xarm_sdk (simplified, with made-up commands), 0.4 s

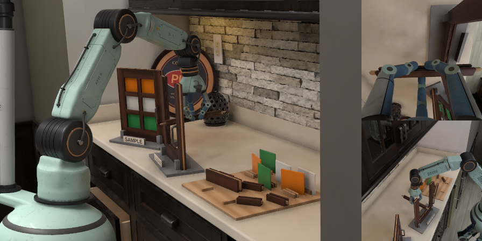R 560 2 162, 6 -4 -100, -43 90 -6, 21, tips 0 -18 145, 15 6 144, -18 11 147. Base. Camera -1045 -1320 615, 74 64 -22, 65 -76 -5
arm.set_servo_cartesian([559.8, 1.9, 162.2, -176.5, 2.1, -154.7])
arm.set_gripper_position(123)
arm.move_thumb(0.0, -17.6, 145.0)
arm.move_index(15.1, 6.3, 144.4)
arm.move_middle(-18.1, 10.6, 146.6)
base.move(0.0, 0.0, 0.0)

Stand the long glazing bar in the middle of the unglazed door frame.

arm.set_servo_cartesian([537.4, 17.9, 236.5, -165.5, 9.0, -153.2])
arm.set_gripper_position(33)
arm.move_thumb(0.0, -15.8, 144.7)
arm.move_index(11.0, 6.4, 143.3)
arm.move_middle(-10.3, 5.7, 143.4)
base.move(-0.1, 0.1, 0.0)
